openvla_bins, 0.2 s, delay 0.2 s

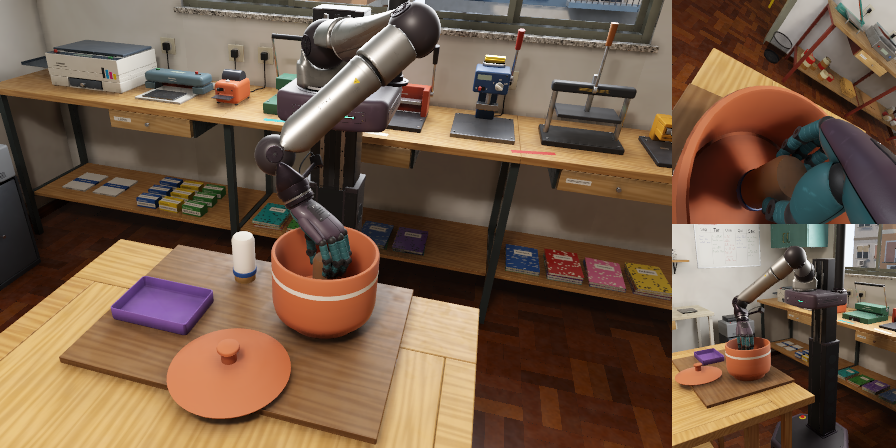R -20 78 1031, -5 87 49, 85 29 -44, 42, tips 15 19 124, 21 75 126, 3 76 126, -12 70 121, -28 72 110. Base. Camera 717, 4 -87 -49

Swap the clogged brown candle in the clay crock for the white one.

127 128 128 131 55 86 72 128 128 128 128 128 128 128 128 128 128 128 128 128 128 128 128 128 128
